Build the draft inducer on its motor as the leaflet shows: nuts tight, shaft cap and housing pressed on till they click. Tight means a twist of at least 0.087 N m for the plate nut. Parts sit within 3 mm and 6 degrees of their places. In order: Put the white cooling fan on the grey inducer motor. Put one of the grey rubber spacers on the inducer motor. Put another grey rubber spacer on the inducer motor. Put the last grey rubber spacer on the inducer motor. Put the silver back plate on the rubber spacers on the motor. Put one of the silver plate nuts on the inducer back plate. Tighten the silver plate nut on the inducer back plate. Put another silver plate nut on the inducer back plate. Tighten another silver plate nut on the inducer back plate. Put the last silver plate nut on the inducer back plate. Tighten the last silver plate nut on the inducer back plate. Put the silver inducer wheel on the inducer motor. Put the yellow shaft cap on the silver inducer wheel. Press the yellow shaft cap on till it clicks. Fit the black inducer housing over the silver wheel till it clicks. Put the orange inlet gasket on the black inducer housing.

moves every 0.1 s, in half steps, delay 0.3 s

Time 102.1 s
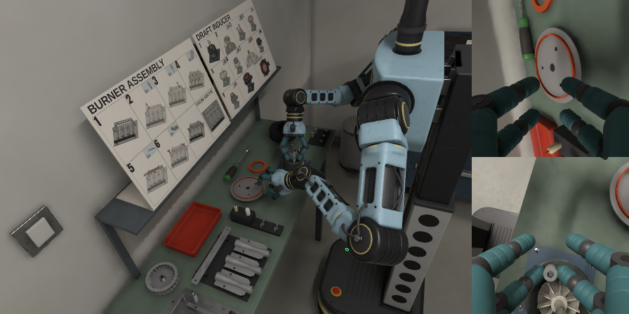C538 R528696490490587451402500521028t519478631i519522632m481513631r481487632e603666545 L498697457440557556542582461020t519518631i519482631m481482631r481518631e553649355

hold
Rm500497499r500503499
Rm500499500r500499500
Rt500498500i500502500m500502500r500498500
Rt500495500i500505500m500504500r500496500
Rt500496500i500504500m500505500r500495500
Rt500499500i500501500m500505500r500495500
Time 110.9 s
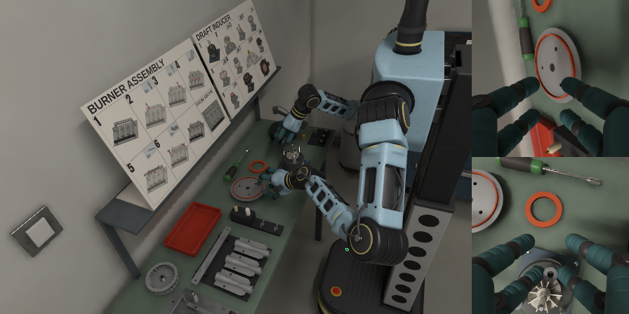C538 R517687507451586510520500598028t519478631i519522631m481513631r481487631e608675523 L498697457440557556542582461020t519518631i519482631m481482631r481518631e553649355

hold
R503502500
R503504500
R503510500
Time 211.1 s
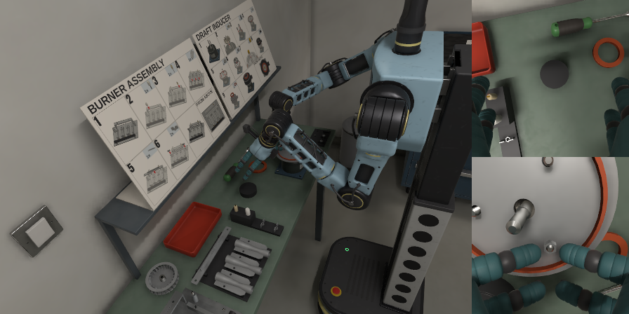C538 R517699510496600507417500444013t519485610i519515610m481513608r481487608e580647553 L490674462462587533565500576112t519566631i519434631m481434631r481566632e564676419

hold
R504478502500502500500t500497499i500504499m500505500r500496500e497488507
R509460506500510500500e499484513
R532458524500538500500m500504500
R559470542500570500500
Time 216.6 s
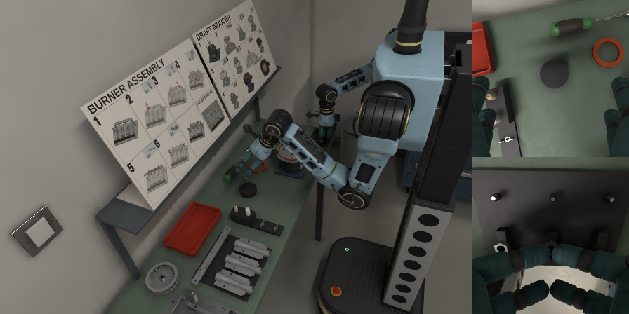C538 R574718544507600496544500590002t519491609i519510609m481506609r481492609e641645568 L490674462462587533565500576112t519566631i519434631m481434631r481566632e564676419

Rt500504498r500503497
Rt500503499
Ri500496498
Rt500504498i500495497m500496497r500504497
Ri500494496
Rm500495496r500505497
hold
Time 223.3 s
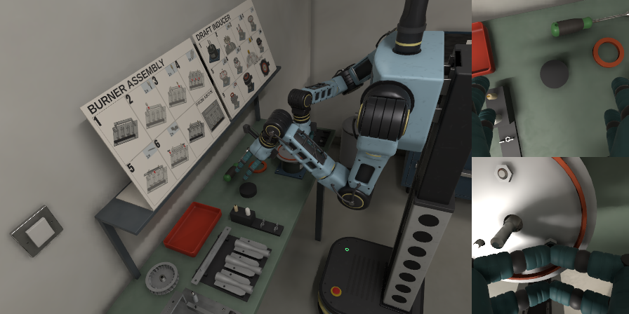C538 R540698504507600496546500589000t519494607i519506607m481505608r481493608e594656554 L490674462462587533565500576112t519566631i519434631m481434631r481566632e564676419

R503502508500450500500t500496501i500503500m500504500r500497500
R505502514500410500500t500493502i500507502m500508501r500494501
R502502520500376500500t500493502r500494501
R502502523500356500500t500494502i500506502
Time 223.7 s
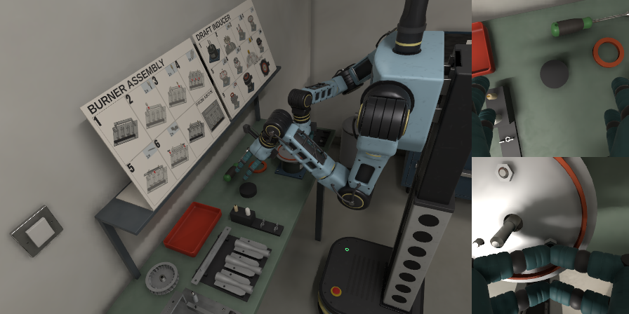C538 R541698504507600497539500592000t519494607i519506607m481506608r481493608e594656555 L490674462462587533565500576112t519566631i519434631m481434631r481566632e564676419

R496502525502348499500i500506503e479454529
R492502523502346499500t500499500e478452528
R487498519500346497500i500501501
R484498516499346498500
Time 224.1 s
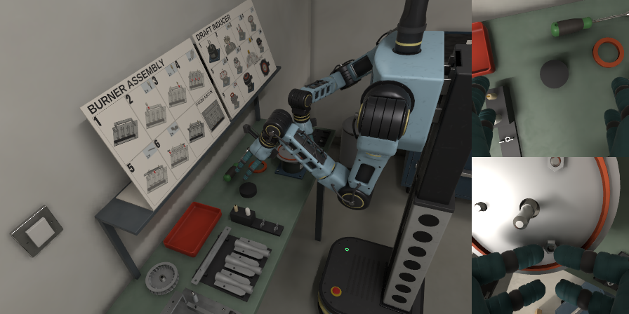C538 R541699508507600503470500595010t519487609i519513608m481513609r481487609e592651559 L490674462462587533565500576112t519566631i519434631m481434631r481566632e564676419

R481498511499346498500
R479498508500354500500
R483498504500392500500i500499500
hold
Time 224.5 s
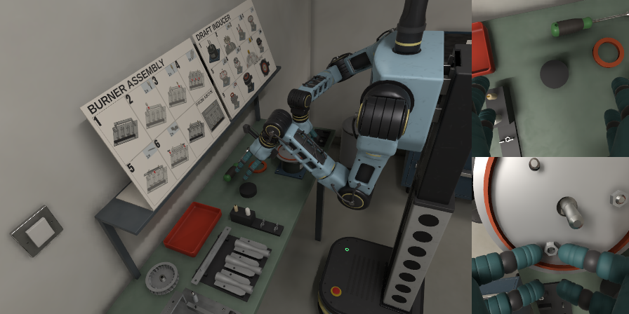C538 R538699511503600507409500541011t519486609i519514609m481513609r481487609e589644562 L490674462462587533565500576112t519566631i519434631m481434631r481566632e564676419

R497498500500474500500
hold
hold
hold
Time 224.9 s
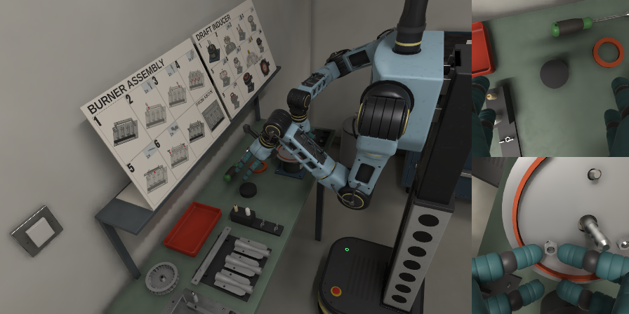C538 R536699512500600508400500496010t519486609i519513609m481513609r481487609e587641564 L490674462462587533565500576112t519566631i519434631m481434631r481566632e564676419

R502500499500502500500t500505500i500495500m500495500r500505500
R502500499500504500500
R503500500500506500500t500505500i500495500m500495500r500505500
R504500499500514500500t500505500i500500499m500495500r500505500
R510500498500548500500t500499500m500495500r500505500e503506498
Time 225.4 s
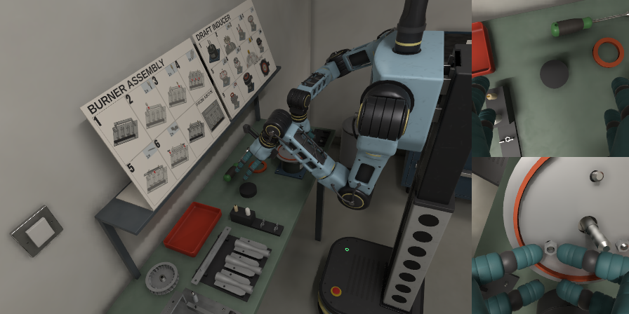C538 R536699512500600508400500495006t519489609i519511609m481511609r481488609e587641564 L490674462462587533565500576112t519566631i519434631m481434631r481566632e564676419

R517500496500588500500t500502498i500495496m500497497r500503497
R520502493500622500500i500494497r500502497
R522500490500642500500t500503499m500497497r500503497
R523500484502650499500t500503499i500494498
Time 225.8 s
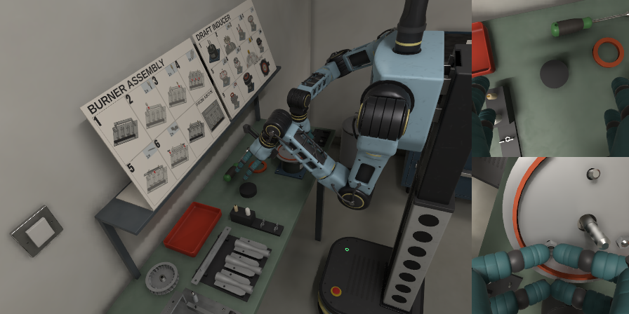C538 R536699512501600507400500508002t519492609i519510609m481506610r481493609e588642563 L490674462462587533565500576112t519566631i519434631m481434631r481566632e564676419

R520500479502654499500t500504498i500494497m500496498r500504498e517540479
R516502477502654499500i500493496m500495497r500504497e514540475
R510502476500656500500t500505497i500492495r500505497e516540474
R504502475500654500500
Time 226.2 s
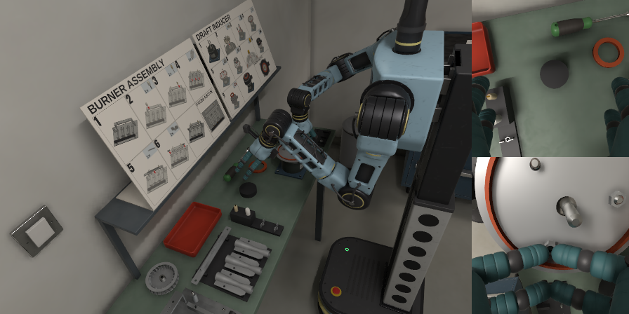C538 R539698510506600505433500574001t519492609i519509609m481506608r481494608e591648560 L490674462462587533565500576112t519566631i519434631m481434631r481566632e564676419

R502502474500648500500t500505496i500491494m500494496r500506496
R499502481500608500500
R499502488502564499500t500506496i500490493m500493495r500507495
hold
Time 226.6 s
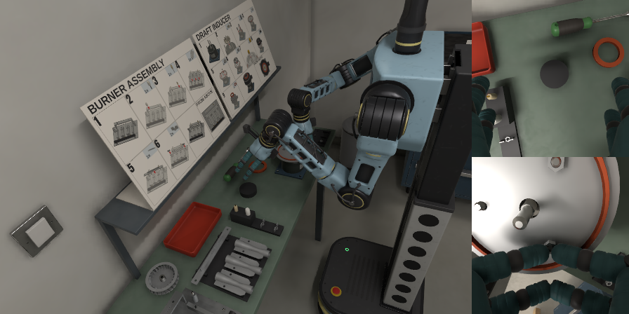C538 R541698506507600499510500600001t519492609i519509609m481506608r481494608e594654556 L490674462462587533565500576112t519566631i519434631m481434631r481566632e564676419

Rt500507495i500489492m500492494r500508494
hold
Rt500508494i500488491m500491493r500509493
R503502498500498500500t500506496i500490494m500493495r500507495
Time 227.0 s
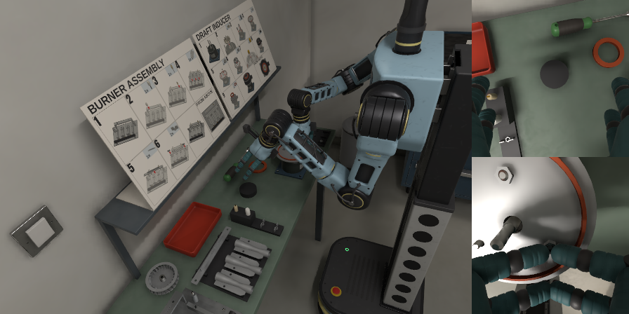C538 R540698504507600497546500589001t519492609i519509609m481505608r481494608e594656554 L490674462462587533565500576112t519566631i519434631m481434631r481566632e564676419

R504502499500494500500t500502499i500497498m500498498r500502498
R504502502500484500500t500499500i500501500m500501500r500499500
R505502507500450500500t500496500i500504500m500503500r500497500
R505502514500410500500t500495500i500505500m500504500r500496500
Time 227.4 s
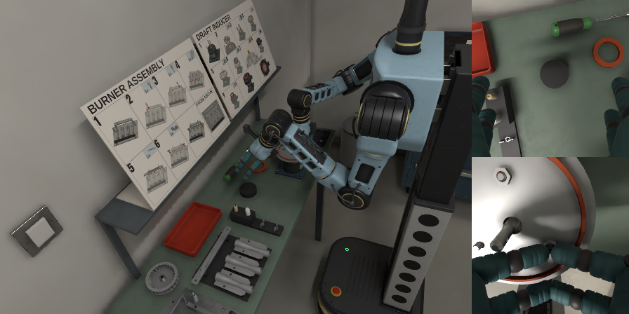C538 R540698504507600497546500589001t519492609i519508609m481505608r481494608e594657554 L490674462462587533565500576112t519566631i519434631m481434631r481566632e564676419

R504502519500376500500e482462530
R499500523500356500500m500504500r500496500e481454533
R496498525499350498500e480452531
R492498523499346498500m500503500e480454527
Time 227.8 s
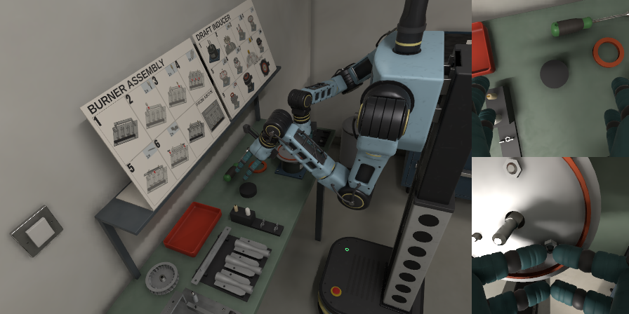C538 R541699506507600499519500598007t519488609i519512609m481509608r481491608e593654556 L490674462462587533565500576112t519566631i519434631m481434631r481566632e564676419

R488498521499346498500r500498500
R484498516500346500500m500501501r500499501
R479498512500346500500
R479498508500354500500
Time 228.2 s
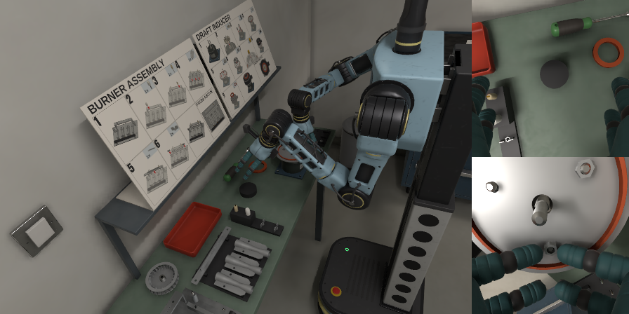C538 R540699509506600505442500581010t519487609i519513609m481512608r481488608e590647561 L490674462462587533565500576112t519566631i519434631m481434631r481566632e564676419

R483498504500392500500
R491498501500436500500
hold
hold
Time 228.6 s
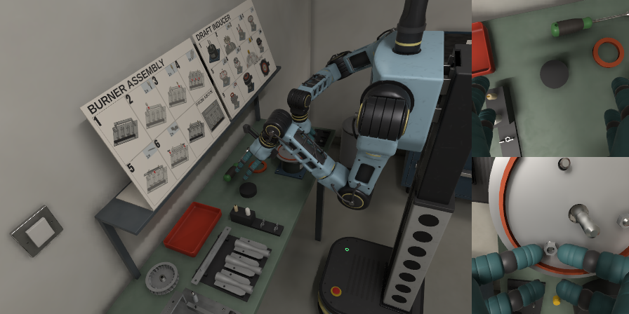C538 R536699512501600508401500514010t519487609i519513609m481513609r481487609e588641563 L490674462462587533565500576112t519566631i519434631m481434631r481566632e564676419

hold
hold
R502500499500502500500t500505500i500495500m500495500r500505500
R503500498500504500500
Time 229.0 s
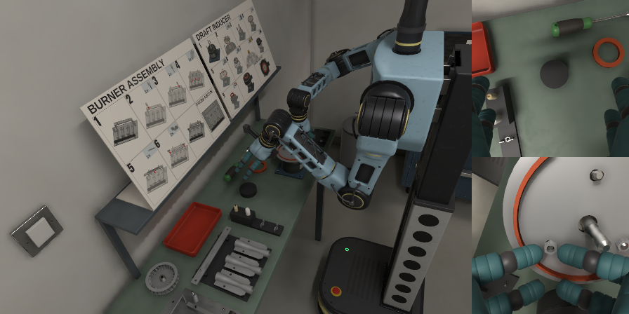C538 R535699512499600508400500495010t519487609i519513609m481513609r481487609e587641564 L490674462462587533565500576112t519566631i519434631m481434631r481566632e564676419

R503500498500506500500i500495500m500495500r500505500
R503500498500514500500t500505500i500499500m500495500r500505500
R510500498500548500500t500501500i500498499m500498499r500501499e500504497
R517500496500588500500t500502498i500496497m500497497r500503497
R520502493500624500500
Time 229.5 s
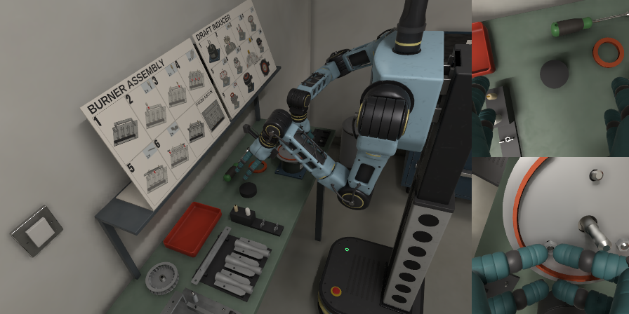C538 R536699512500600508400500497002t519491609i519510609m481508609r481492609e588641564 L490674462462587533565500576112t519566631i519434631m481434631r481566632e564676419

R522502490502642499500t500503498i500494497m500495497r500505497
R521500485502650499500t500504498i500494497
R520500479502654499500i500493497m500495497r500505497
R516500477500656500500i500493496r500506497e517542476
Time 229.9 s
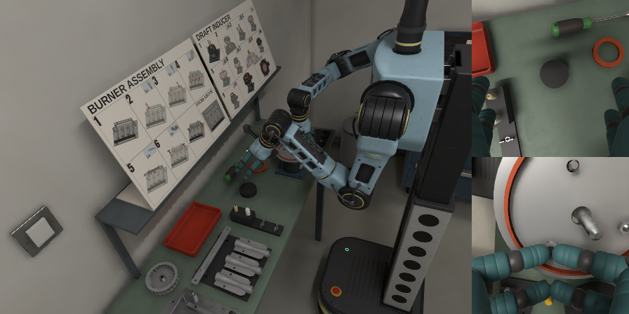C538 R538699511503600507409500541001t519492608i519509608m481506608r481493608e589644562 L490674462462587533565500576112t519566631i519434631m481434631r481566632e564676419

R510502476500656500500t500505497i500492495m500494496r500506496e518540473
R504502475500656500500e517540471
R502502474502646499500t500506496i500491494m500493495r500507495
R499502481502608499500
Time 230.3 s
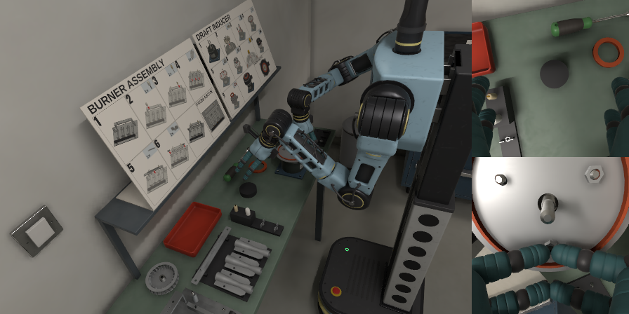C538 R540698508507600502468500595000t519492609i519509609m481506608r481494608e592651559 L490674462462587533565500576112t519566631i519434631m481434631r481566632e564676419

R499502488500562500500t500507495i500490493m500492494r500508494
R501502494500526500500
R503502498i500489492m500491493r500509493
hold
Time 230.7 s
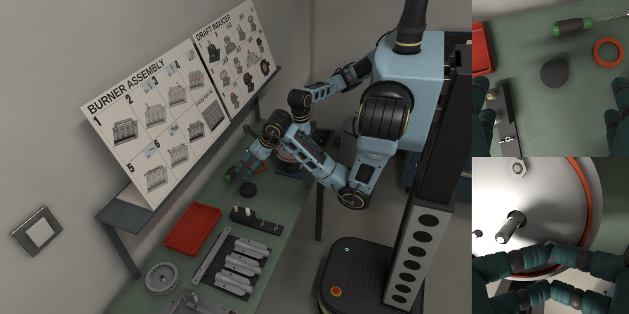C538 R540698505507600497539500592000t519492609i519509609m481505608r481494608e594656555 L490674462462587533565500576112t519566631i519434631m481434631r481566632e564676419

Rt500508494i500488491m500490492r500509492
Rt500506496i500491494m500493495r500507495
R504502499500496500500t500502499i500497498m500497498r500502498
R506502501500486500500t500499500i500501500m500501500r500499500
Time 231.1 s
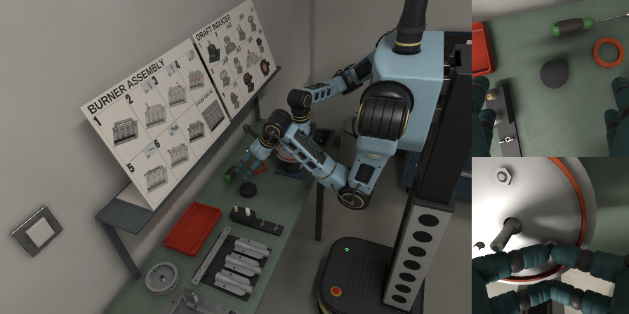C538 R540698504507600496546500589000t519492609i519509609m481505608r481495608e594656554 L490674462462587533565500576112t519566631i519434631m481434631r481566632e564676419

R506502505500450500500t500496500i500504500m500503500r500497500
R506502513500410500500m500503500r500497500
R504502519500374500500
R500500524500356500500e480456531
R496498525500348500500e477452530
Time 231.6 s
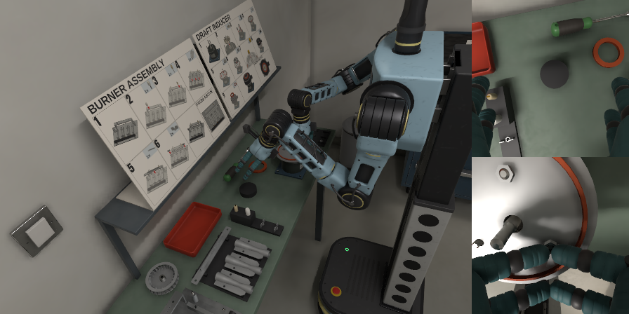C538 R541699505507600497534500594004t519490609i519510609m481507609r481492608e594655556 L490674462462587533565500576112t519566631i519434631m481434631r481566632e564676419

R492498523500346500500t500501500e478452528
R487498519502346499500e479456522
R483498517502346499500i500499500m500502500r500499500e479458519
R479498512500346500500r500498500e480458517
